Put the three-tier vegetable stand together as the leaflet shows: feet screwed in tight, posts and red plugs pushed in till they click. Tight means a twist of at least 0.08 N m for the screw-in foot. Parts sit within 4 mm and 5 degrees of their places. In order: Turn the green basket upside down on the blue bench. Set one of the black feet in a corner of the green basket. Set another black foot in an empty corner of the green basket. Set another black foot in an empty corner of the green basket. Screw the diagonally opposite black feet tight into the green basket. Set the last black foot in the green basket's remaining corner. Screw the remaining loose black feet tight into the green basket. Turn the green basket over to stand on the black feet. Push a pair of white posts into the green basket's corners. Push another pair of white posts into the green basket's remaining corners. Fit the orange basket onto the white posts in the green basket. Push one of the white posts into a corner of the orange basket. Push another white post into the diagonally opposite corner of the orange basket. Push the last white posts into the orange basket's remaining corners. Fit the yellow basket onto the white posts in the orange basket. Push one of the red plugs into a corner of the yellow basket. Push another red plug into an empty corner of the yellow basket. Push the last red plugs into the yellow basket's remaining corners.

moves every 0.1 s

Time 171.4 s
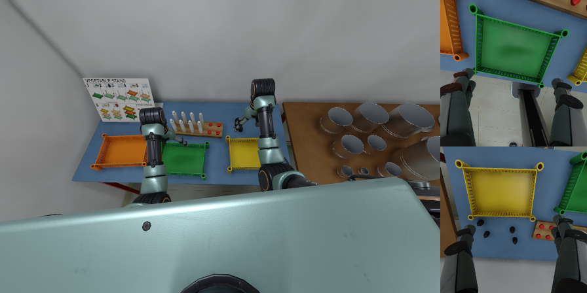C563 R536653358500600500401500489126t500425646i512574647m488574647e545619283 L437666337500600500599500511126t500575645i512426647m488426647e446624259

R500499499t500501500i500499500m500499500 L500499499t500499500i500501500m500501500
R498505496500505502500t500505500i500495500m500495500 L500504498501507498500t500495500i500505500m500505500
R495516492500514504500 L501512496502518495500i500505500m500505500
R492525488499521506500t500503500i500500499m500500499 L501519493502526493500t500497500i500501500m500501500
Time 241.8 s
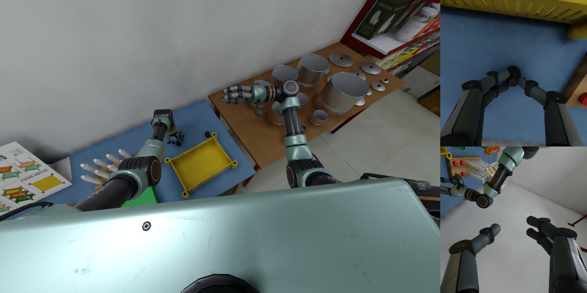C563 R504603356401500488505410458044t500469645i512530647m488530647e568618285 L433696361500600500420500441013t500516645i512485647m488485646e438610286

Lt500496500i500505500m500505500
Lt500501500i500500499m500502500
Lt500496498i500503498m500503498
Lt500492496i500506497m500506497
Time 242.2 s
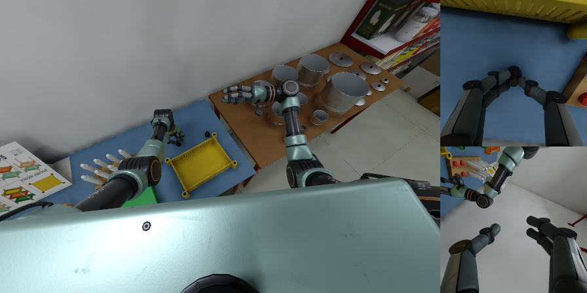C563 R504603356401500488505410458044t500469645i512530647m488530647e568618285 L433695361500600500420500441012t500516645i512487646m488487647e438610286

Lt500492497m500505498
hold
hold
L500498499
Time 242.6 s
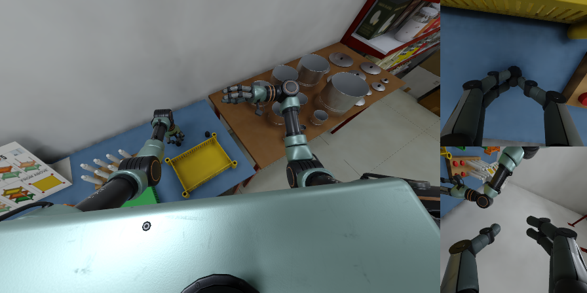C563 R504603356401500488505410458044t500469645i512530647m488530647e568618285 L433695361500600500420500441010t500514645i512487646m488486647e438610286

L500493499
L500487499
L500482498m500505498
L500478498i500504499
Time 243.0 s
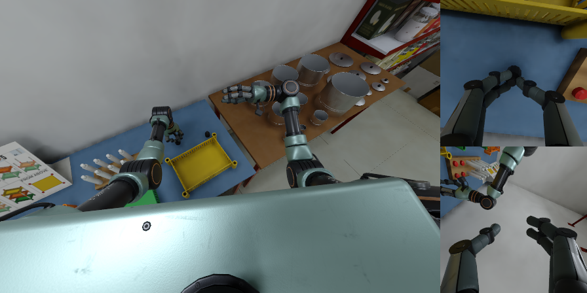C563 R504603356401500488505410458044t500469645i512530647m488530647e568618285 L433690361500600500420500441006t500512644i512489646m488488646e438612284

L500481498t500495498
L500486499
L500493499t500494498i500504499
hold
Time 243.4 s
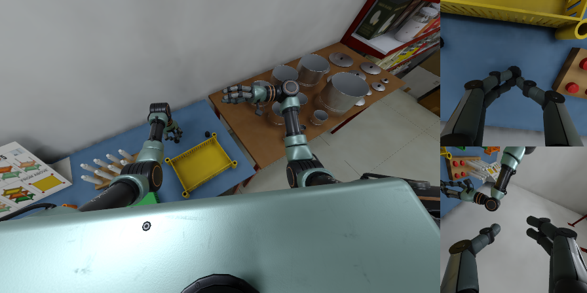C563 R504603356401500488505410458044t500469645i512530647m488530647e568618285 L433685361500600500420500441006t500512644i512489646m488488646e438613282

Li500505498m500505498
Lt500494498
L502498499500500499500i500506498m500506498
L511494501502499493500t500493497
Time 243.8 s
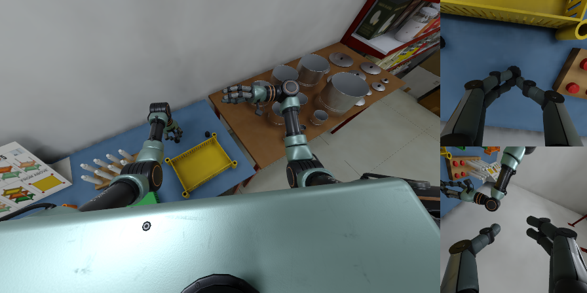C563 R504603356401500488505410458044t500469645i512530647m488530647e568618285 L433685361501600500420500441005t500511644i512490646m488489646e438613282

L522489504504499487500
L531482505506499481500t500492497i500506498
L538476507507498476500m500506498
L540470507507499473500i500507498
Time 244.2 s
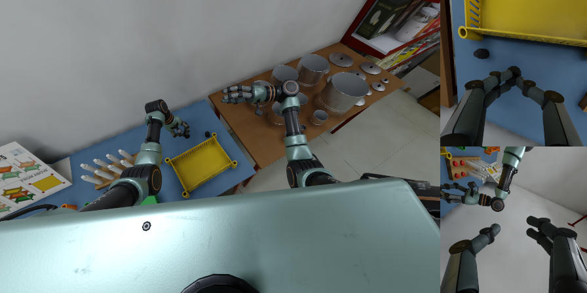C563 R504603356401500488505410458044t500469645i512530647m488530647e568618285 L449676364532594509426531440005t500511644i512490646m488489646e438615280

L538466506507500474500
L535463504508501475500t500491496i500508497m500507498
L532460502508502475500
L529457500507502476500
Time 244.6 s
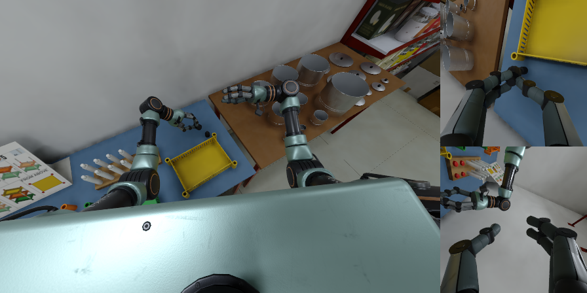C563 R504603356401500488505410458044t500469645i512530647m488530647e568618285 L465659367564575518442562447004t500511644i512490646m488489646e436616277

L526456498507503477500
L524454495507504477500
L520454493507504479500
L517452491507504479500
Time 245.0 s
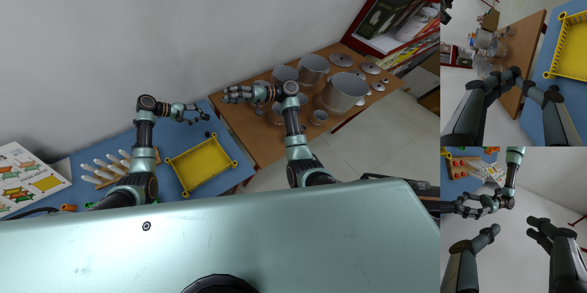C563 R504603356401500488505410458044t500469645i512530647m488530647e568618285 L475639365585549521463582457004t500511644i512490646m488489646e435618274

L516451489507505479500
L513451486507506480500
L510451484507506480500
L507453483507506481500
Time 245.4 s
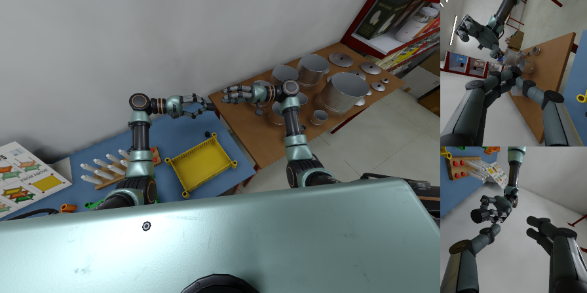C563 R504603356401500488505410458044t500469645i512530647m488530647e568618285 L481617359597519517487594468004t500511644i512490646m488489646e433619271

L504458483507506483500
L502466485505505486500
L501476489503504490500
L501487494502502495500
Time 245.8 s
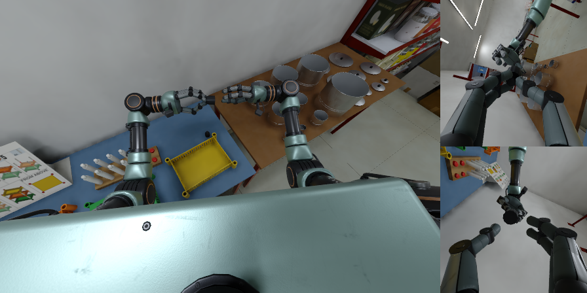C563 R504603357401500488505410458044t500469645i512530647m488530647e568618286 L482604354599501511502597475004t500511644i512490646m488489646e433620269

L501494497
hold
hold
hold
R492501497500501504500
